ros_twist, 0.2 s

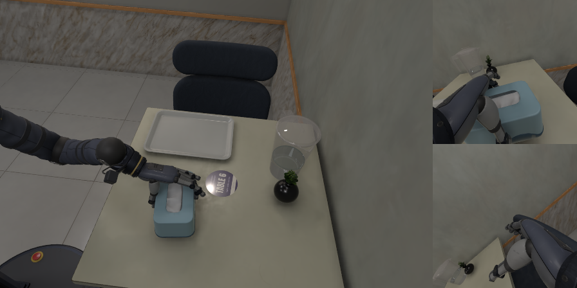R 533 -148 276, 61 75 -26, 77 -63 0, 96, tips 15 -12 123, 21 106 124, 4 106 125, -13 107 122, -28 104 102. L 572 198 97, 37 -34 -86, -92 -28 -28, 96, tips -4 17 116, 21 -126 110, 3 -102 123, -14 -104 119, -30 -122 87. Camera 695 -184 764, -4 68 -73, 99 11 4

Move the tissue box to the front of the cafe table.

right_twist: {linear: {x: 0.000, y: 0.000, z: 0.000}, angular: {x: 0.00, y: 0.00, z: 0.00}}
right_gripper: {position: 0.096}
right_thumb: {thumb_x: 0.000, thumb_y: 0.000, thumb_z: 0.000}
right_index: {index_x: 0.000, index_y: 0.000, index_z: 0.000}
right_middle: {middle_x: 0.000, middle_y: 0.000, middle_z: 0.000}
right_ring: {ring_x: 0.000, ring_y: 0.000, ring_z: 0.000}
right_little: {little_x: 0.000, little_y: 0.000, little_z: 0.000}
left_twist: {linear: {x: -0.223, y: -0.031, z: -0.004}, angular: {x: 0.00, y: 0.00, z: 0.00}}
left_gripper: {position: 0.096}
left_thumb: {thumb_x: 0.000, thumb_y: 0.000, thumb_z: 0.000}
left_index: {index_x: 0.000, index_y: 0.000, index_z: 0.000}
left_middle: {middle_x: 0.000, middle_y: 0.000, middle_z: 0.000}
left_ring: {ring_x: 0.000, ring_y: 0.000, ring_z: 0.000}
left_little: {little_x: 0.000, little_y: 0.000, little_z: 0.000}
